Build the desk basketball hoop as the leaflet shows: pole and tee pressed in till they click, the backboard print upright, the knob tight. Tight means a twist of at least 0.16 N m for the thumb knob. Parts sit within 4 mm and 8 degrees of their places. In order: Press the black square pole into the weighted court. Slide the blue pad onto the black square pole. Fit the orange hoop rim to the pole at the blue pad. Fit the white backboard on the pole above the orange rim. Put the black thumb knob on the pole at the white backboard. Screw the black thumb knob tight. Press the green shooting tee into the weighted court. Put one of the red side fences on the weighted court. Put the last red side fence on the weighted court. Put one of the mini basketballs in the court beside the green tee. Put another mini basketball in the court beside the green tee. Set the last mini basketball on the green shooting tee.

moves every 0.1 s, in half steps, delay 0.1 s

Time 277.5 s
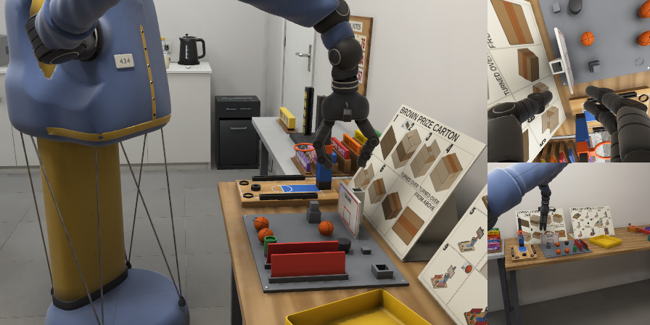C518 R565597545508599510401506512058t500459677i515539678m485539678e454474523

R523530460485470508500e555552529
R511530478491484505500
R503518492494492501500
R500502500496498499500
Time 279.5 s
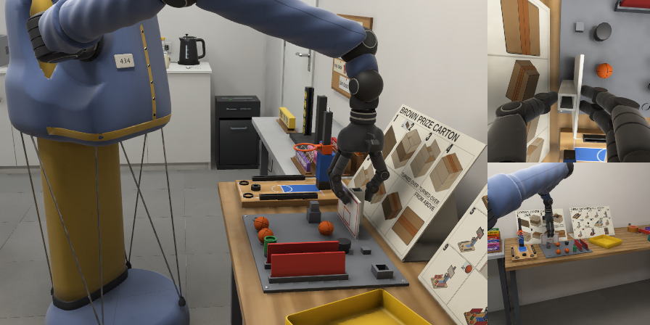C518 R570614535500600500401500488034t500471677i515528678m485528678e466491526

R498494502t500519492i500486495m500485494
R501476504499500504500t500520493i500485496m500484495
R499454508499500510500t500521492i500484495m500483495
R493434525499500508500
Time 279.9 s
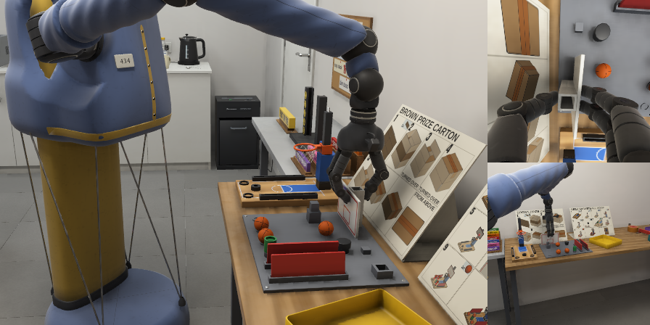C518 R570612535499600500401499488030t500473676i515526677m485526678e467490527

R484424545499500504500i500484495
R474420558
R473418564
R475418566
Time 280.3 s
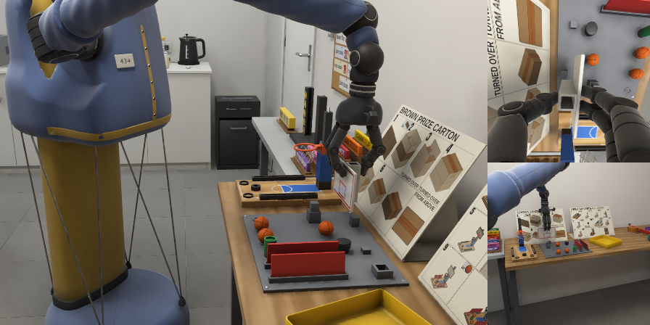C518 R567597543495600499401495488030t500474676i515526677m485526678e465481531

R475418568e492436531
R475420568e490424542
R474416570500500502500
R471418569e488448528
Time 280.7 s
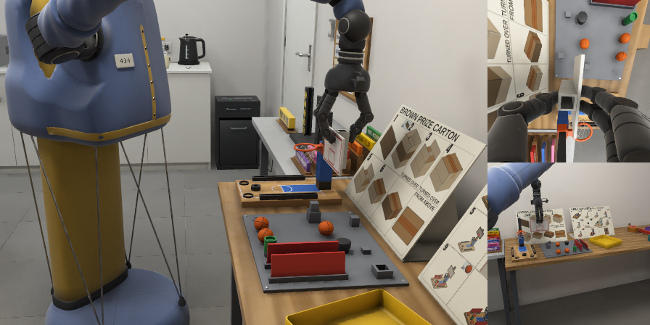C518 R562580557495600498401495488030t500474676i515526677m485526678e461466536

R473420564t500520493e485436540
R475420564e484434545
R477420568
R483424567
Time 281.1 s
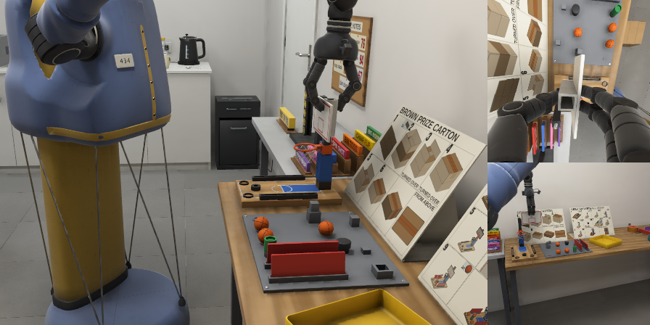C518 R556563571495600498401495488030t500474676i515526677m485526678e456451543

R493434564e496450555
R509446561e508454568
R523458559e523478561
R529482546
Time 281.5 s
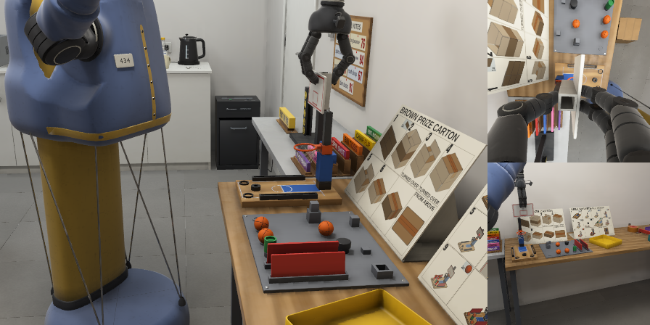C518 R554549585495600498401494488030t500474676i515526677m485526678e454440554

R524500529
R514504514
R503500506
hold
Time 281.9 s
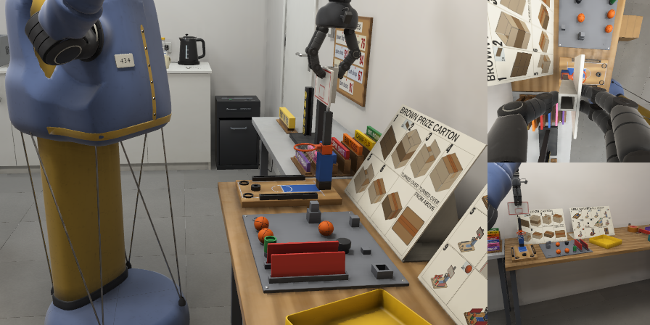C518 R559548591494600499401494488030t500474676i515526677m485526678e458440560

hold
hold
R501502504
R499508504
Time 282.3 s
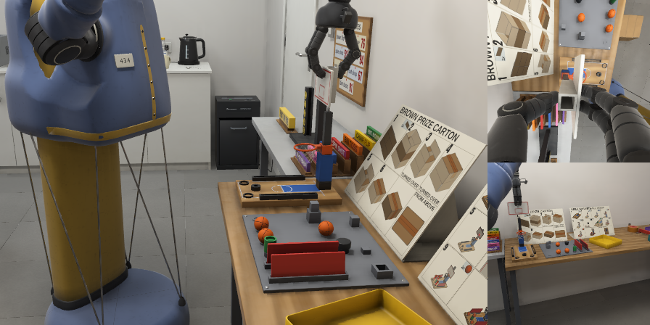C518 R559547592494600499401494488030t500474676i515526677m485526678e458440560

R499510504500500498500
R498508502
R498506502502498498500
R499508504
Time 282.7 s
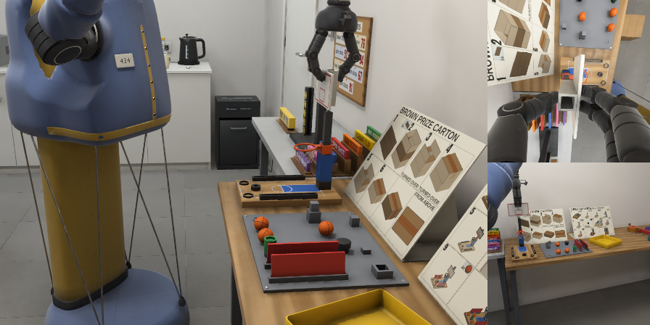C518 R559550592495600499401495488030t500474676i515526677m485526678e459442559

R499508504500500498500
R499508504500500498500
R499508504
R498510502500500498500
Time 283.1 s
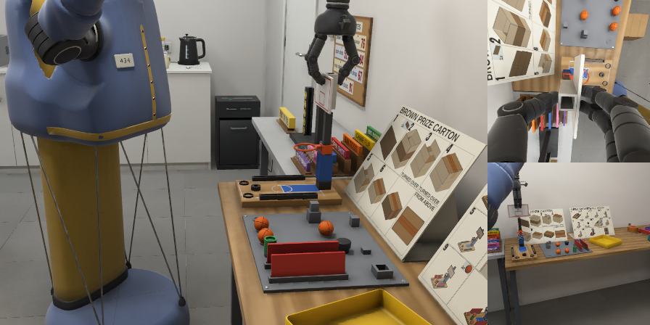C518 R559552592497600499401496488030t500474676i515526677m485526678e458443556

R498508502
R499508504
R499508504
R499508504
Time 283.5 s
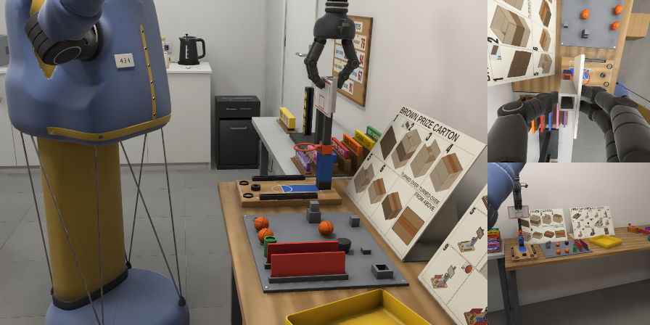C518 R559555592497600499401497488030t500474676i515526677m485526678e459444555

R498504502t500519493
R498500502
hold
hold
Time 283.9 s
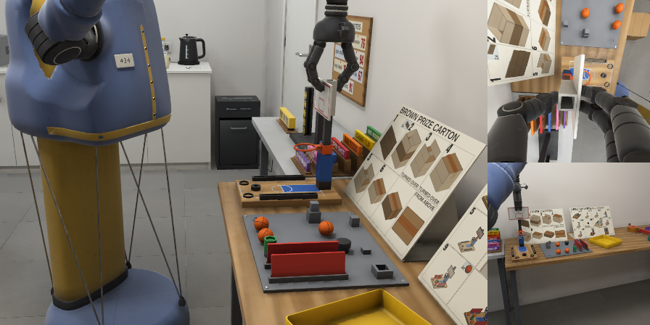C518 R559556592497600499401497488030t500474676i515526677m485526678e459445554

R501522504
R501550504
R498568502
R498572502
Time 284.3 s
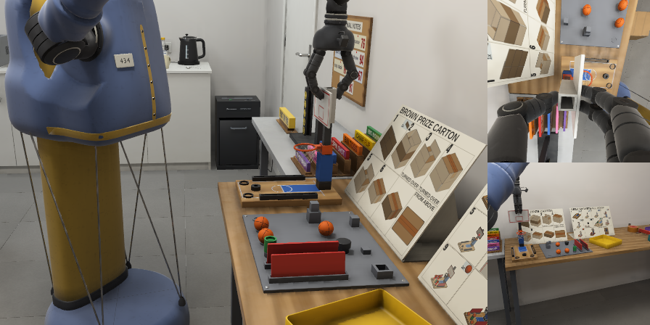C518 R559564592497600499401497488030t500474676i515526677m485526678e461448553

R499560504e518534487
R499544504e515526492
R497526505e511520494
R498518502e509516495
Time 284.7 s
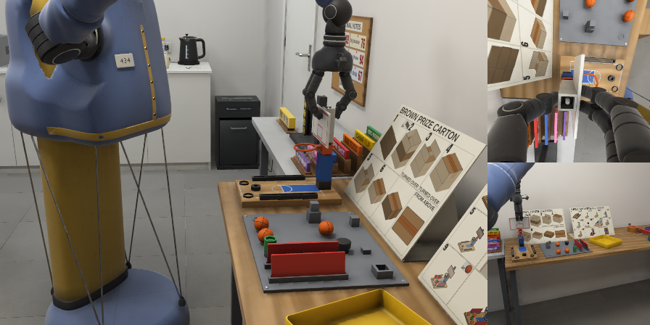C518 R559576592497600499401497488030t500474676i515526677m485526678e464455550

R498508502
hold
hold
R499496504t500510497i500492498m500491498
R499494504t500501500i500499500m500499500
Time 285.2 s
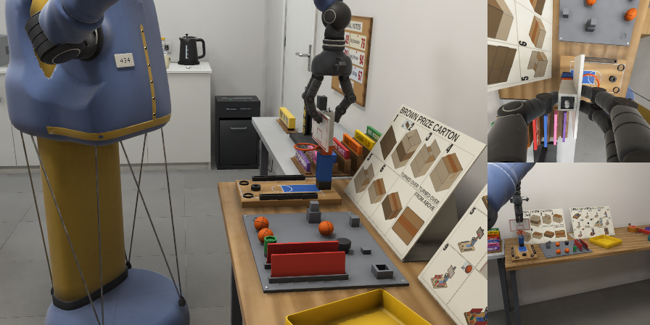C518 R559578592497600499401497487030t500474676i515526677m485526678e465456549

R501492504t500499500i500501500m500501500
R501486504t500498500i500503500m500503500
R500468502t500497500i500504500m500504500
R499452494t500492500i500508500m500508500
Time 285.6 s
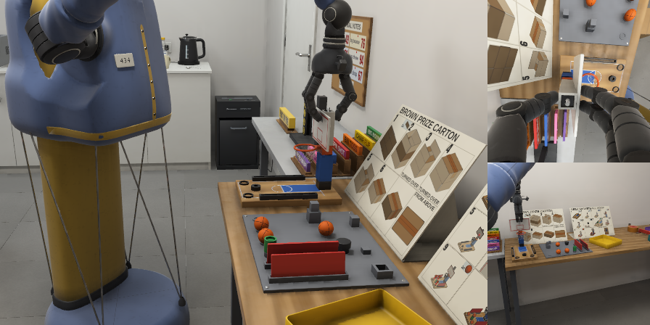C518 R559576592497600499401497488036t500471676i515529678m485529678e465456549

R498466460500496500500t500491500i500508500m500508500
R497494424500490500500
R498522401500488500500
R500538399500490498500e486522462
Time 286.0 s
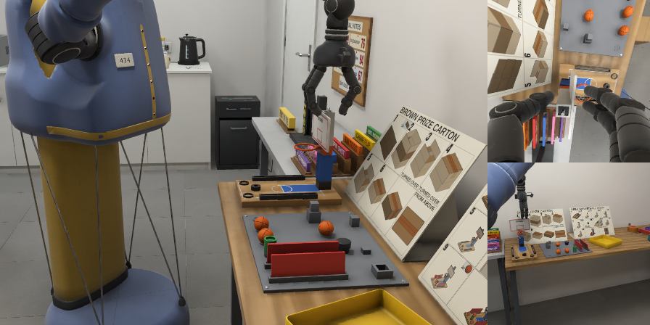C518 R559571580498600500402498483053t500462676i515537678m485537678e460453547

R499548405500490498500e491526463
R497548406500488498500e493546450
R497550406500488498500e496560442
R497552404498490498500e496570440
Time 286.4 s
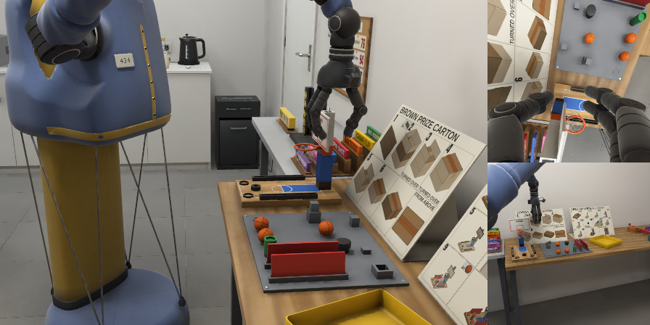C518 R559582558498600500403498474054t500461676i515537678m485538678e457459537

R497552408498490498500e497566448
R497552409500488500500e498556460
R498548411500488498500e498558460
R498550417498490498500e496566460
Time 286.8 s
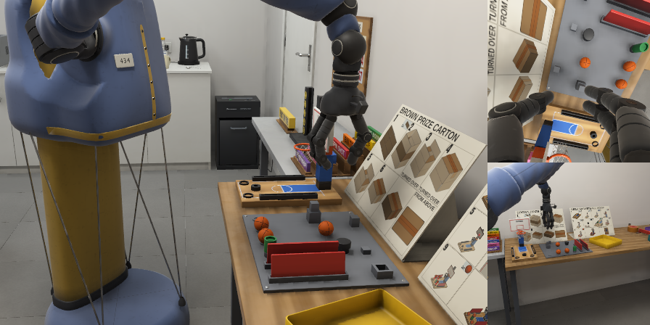C518 R559594537498600501406499466054t500461676i515537678m485538678e455471526

R497552420498492498500
R497550424498490498500
R498548428498490498500e500560472
R496550428500492498500e502566471
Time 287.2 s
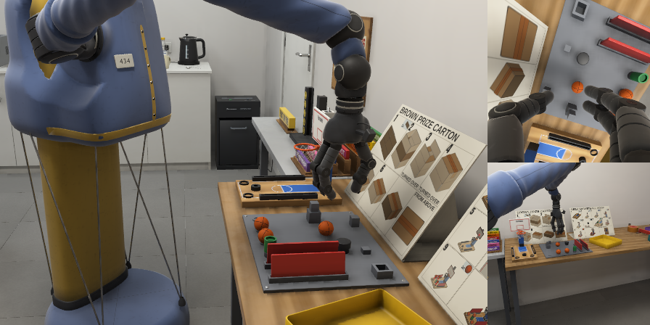C518 R559606519499600500409499459054t500461676i515537678m485538678e454482519

R498552428500492498500e508556483
R499548434498492498500e508554487
R498544456498494500500e506562485
R497538476e507554489
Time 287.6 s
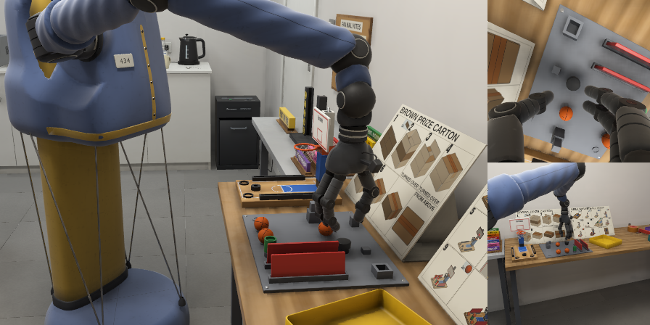C518 R558617504499600501411500454054t500461676i515537678m485538678e454493514

R499522492498498498500
hold
hold
hold
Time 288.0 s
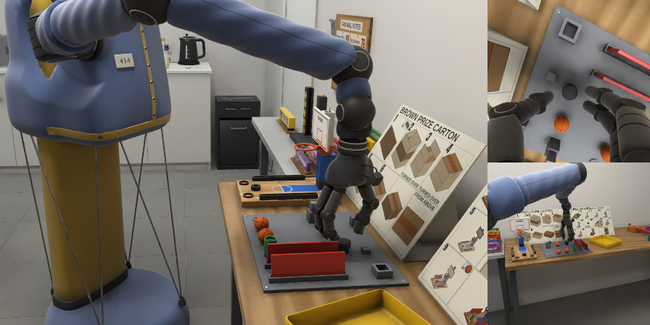C518 R558622502500600500412500453054t500461676i515537678m485538678e454499512

R500510502t500504500i500496500m500496499
R500524500
R500528500t500502500i500497500m500497500
R500522502t500505499i500496499m500496499
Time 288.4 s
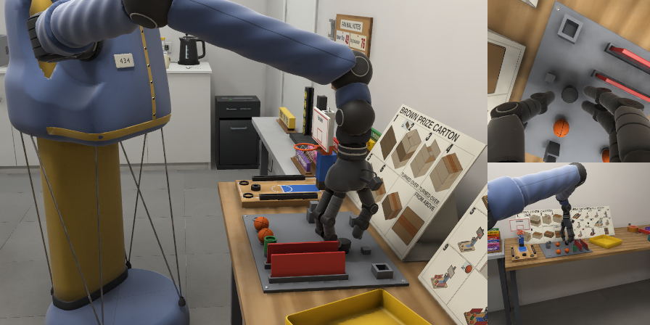C518 R558625502500600500412500453047t500465676i515534678m485535678e454501512

R499512504t500511497i500491498m500491498
Rt500500501i500500501m500500501
Ri500503501m500503501
hold
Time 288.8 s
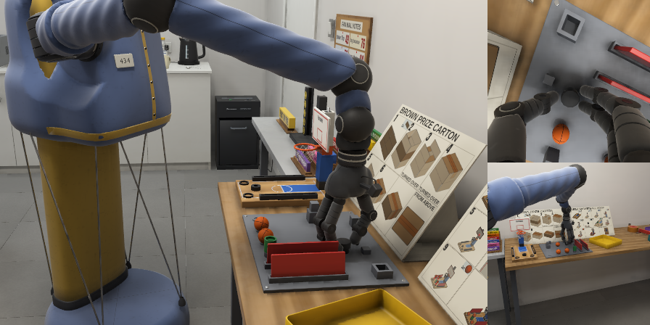C518 R558628502500600500412500453039t500469676i515530678m485531678e455503512

Rt500504500i500496500m500496500
Rt500512500i500488500m500488500
hold
Rt500506498i500496499m500496499
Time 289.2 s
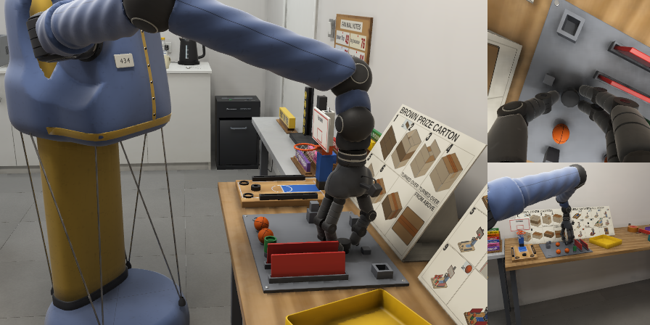C518 R558628502500600500412500453029t500474677i515525678m485526678e455503512

Rt500512495i500492497m500492497
Rt500515494i500489496m500489496
R499492504t500515494i500488496m500488496
R499474510498496502500t500516494i500487496m500486496
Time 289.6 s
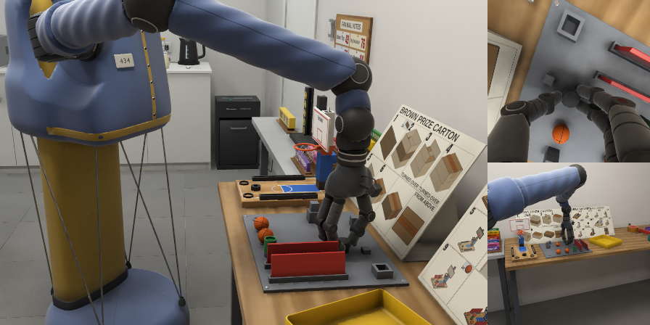C518 R558628502500600500412500453023t500478675i515523677m485524677e455503512

R501452520498490502500
R502434546498476502500
R500426569500462502500t500515495m500487496
R499422581500456500500
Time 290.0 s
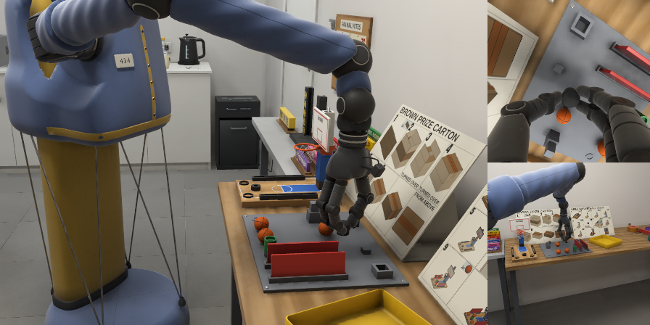C518 R559617509499600499419499441022t500478675i515522677m485523678e455497514

R499422581500456500500
R501422581500454502500t500514495i500489497m500488496
R502422583500454502500t500513495m500489496
R502424583500456502500e510442539
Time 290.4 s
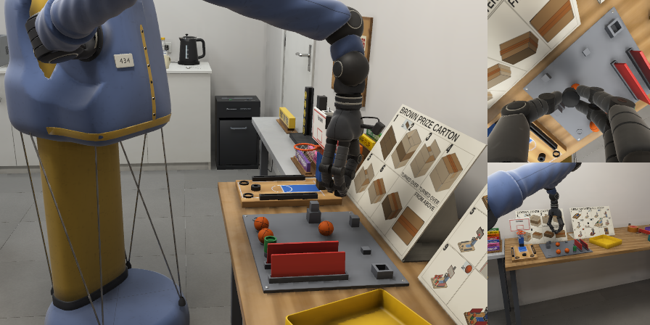C518 R559601526499600498444498417022t500478676i515522678m485523678e454483518

R502422583502454502500i500490497e508442541
R502422583502454502500t500512496m500490497
R500422583500456502500
R499424581500456500500
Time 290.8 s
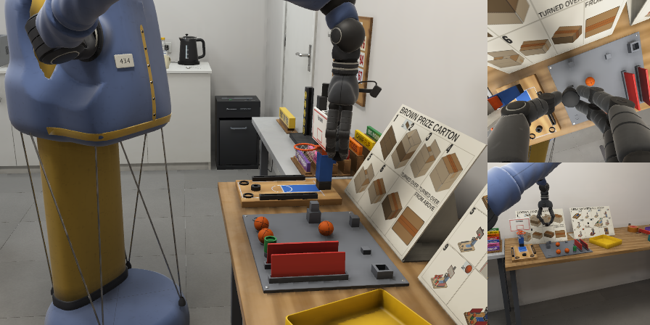C518 R559585543500600498475498403023t500478676i515522678m485523678e454468527

R502428583502456502500i500491497
R501434581502458502500t500511496
R502444583500460502500
R501452581500460500500
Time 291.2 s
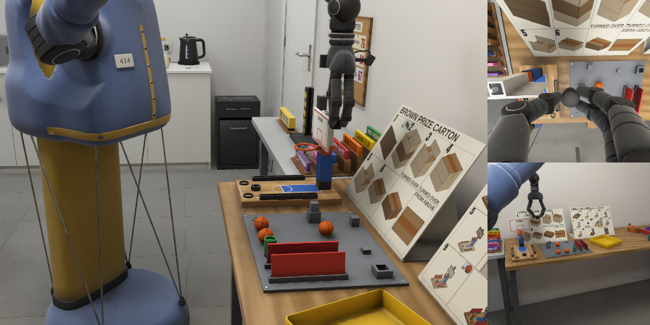C518 R559570561500600498508498400023t500478676i515522678m485523678e454457536

R501460581500462500500
R499468579502464500500
R499476581502466502500
R501482579500468502500
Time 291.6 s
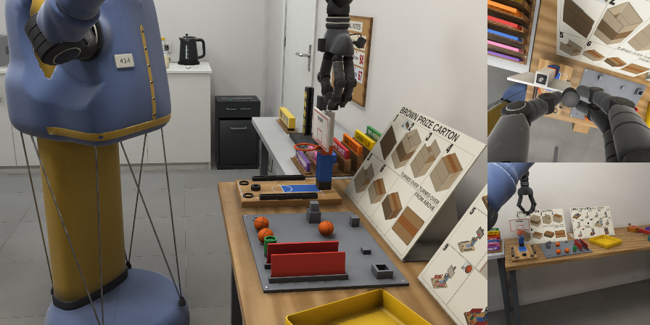C518 R559563578501600498536498407023t500478676i515522678m485523678e456449545

R500490575500470500500
R500504557500478500500
R499516536502486500500
R499514518
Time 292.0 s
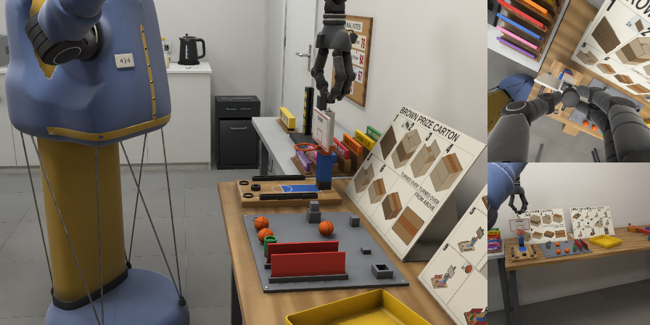C518 R560562591500600498553498415023t500478676i515522678m485523678e459446553

R499502506
hold
hold
hold
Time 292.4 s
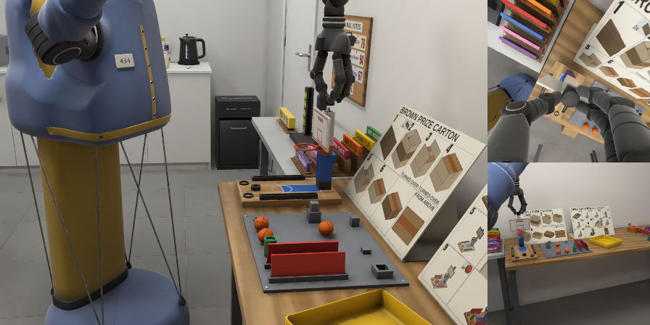C518 R560564593501600499554499416023t500478676i515522678m485523678e459447553

R499504504500498500500
R499508504498498500500
R499510504
R499508504
R498508502
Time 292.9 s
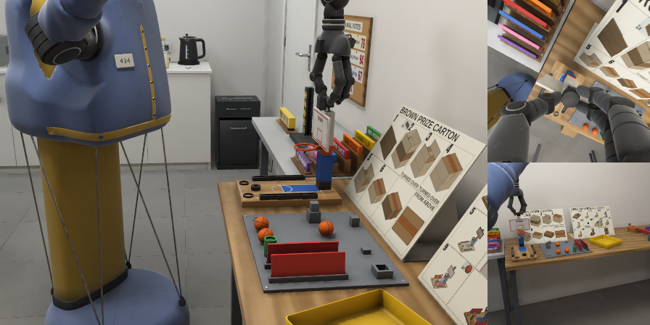C518 R560565593500600498555498417023t500478676i515522678m485523678e460447553

R498498502
hold
hold
hold
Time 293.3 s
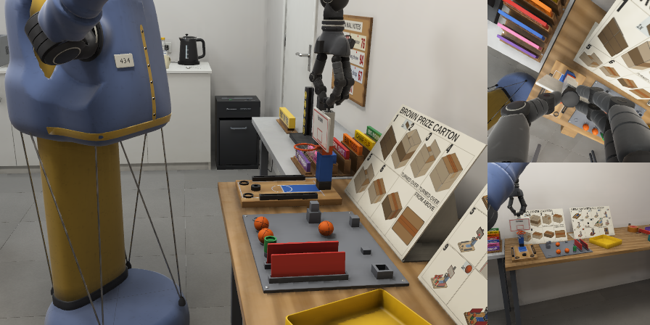C518 R559566593500600498555498417023t500478676i515522677m485523677e460448553

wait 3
R500502502
R500506502
R498498502
R499492504
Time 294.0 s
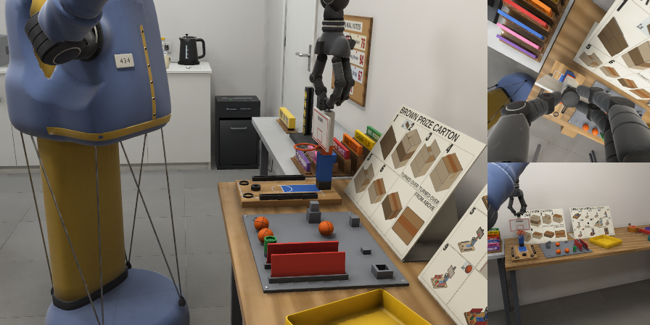C518 R560566593500600498555498417023t500478676i515522677m485523677e460448553

hold
hold
hold
hold
R498494502
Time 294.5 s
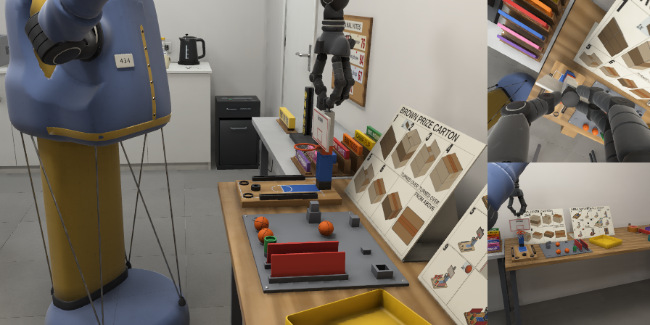C518 R560566593500600498555498417023t500478676i515522678m485523677e460448553

R498492502
hold
hold
hold
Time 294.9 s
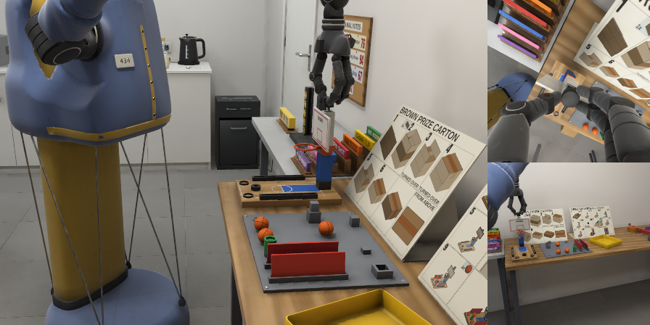C518 R559565593500600498555498417023t500478676i515522678m485523677e460447553

R501500504
R501502504
R500504502
R498506502
R498506502
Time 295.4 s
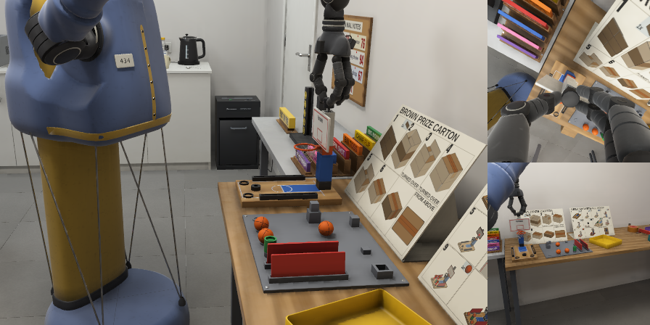C518 R560566593500600498555498417023t500478676i515522678m485523677e460448553

R501506504
R501502504502500500500
R499498504500500500500
hold
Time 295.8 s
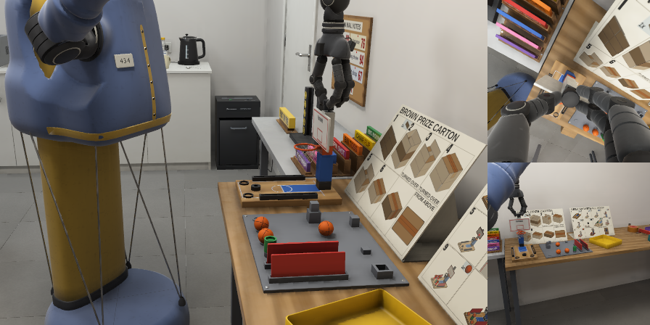C518 R560567593500600499555499417023t500478676i515522677m485523677e461449552

hold
hold
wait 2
R501498504502540500500t500510496i500492497m500492497
R503498506502582498500t500506498i500495498m500494498
